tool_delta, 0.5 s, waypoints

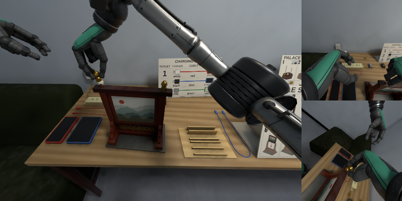R -168 149 314, -1 100 1, -100 -1 0, 6, tips 15 35 124, 24 59 125, 6 52 125, -10 43 56, -22 41 51. L -338 93 344, 62 76 16, 25 0 -97, 38, tips 15 -20 125, 24 -73 126, 6 -73 125, -10 -40 66, -21 -39 60. Base. Head 0 30. Camera 1276, 0 63 78, 100 0 0

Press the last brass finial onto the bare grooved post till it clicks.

R499500505500500500494t502512496i498491497m500496498r500500500l500500500 L500500500500500500501t500500500i500500500m500500501r500500499l500500500 B500500500
